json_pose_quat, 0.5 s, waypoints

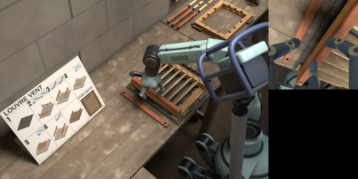R 419 151 98, 0 0 -100, -7 -100 0, 55, tips 0 -36 147, 30 18 147, -30 18 147. Base. Camera -85 901 1260, 39 -49 -78, -78 -63 0
{"arm": {"position": [0.419, 0.151, 0.098], "rotation": [0.002, -0.999, 0.036, -0.001], "gripper": 0.055, "thumb": [0.000, -0.036, 0.147], "index": [0.030, 0.018, 0.147], "middle": [-0.030, 0.018, 0.147]}, "base": [0.000, 0.000, 0.000]}

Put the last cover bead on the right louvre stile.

{"arm": {"position": [0.426, 0.179, 0.041], "rotation": [0.003, -0.999, 0.036, 0.000], "thumb": [0.000, -0.037, 0.146], "middle": [-0.031, 0.018, 0.147]}}
